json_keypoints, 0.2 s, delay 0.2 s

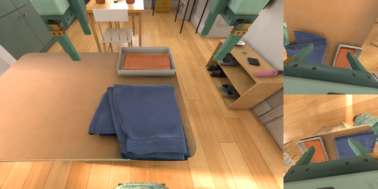R 531 -203 239, 10 -1 -100, -100 0 -10, 110. L 532 176 239, 11 0 -99, 99 0 11, 110. Base. Head 0 53. Camera 214 0 406, 61 0 -80, 0 -100 0
{"right": {"points": [519.3, -202.1, 358.8, 595.5, -202.6, 245.7, 466.5, -203.1, 233.0]}, "left": {"points": [518.3, 175.3, 358.1, 596.2, 175.3, 246.1, 467.3, 175.8, 231.6]}, "base": [0.0, 0.0, 0.000], "head": [0.001, 0.919]}

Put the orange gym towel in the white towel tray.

{"done": true}
